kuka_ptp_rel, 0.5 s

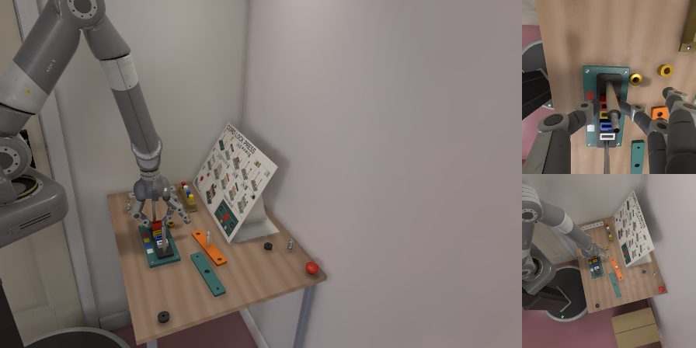R joints 15 29 -6 138 12 13 -7, 403 -123 845, 4 -1 -100, 86 -51 4, 27, tips 0 -26 176, 30 98 175, 0 25 177, -30 98 175. Torso joints 789. Base. Camera -228 -884 1543, 77 45 -46, 54 -84 9

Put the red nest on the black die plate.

PTP_REL {A1 0.91, A2 1.56, A3 0.90, A4 -0.20, A5 0.73, A6 -1.65, A7 -0.04}
GRIP(12.3)
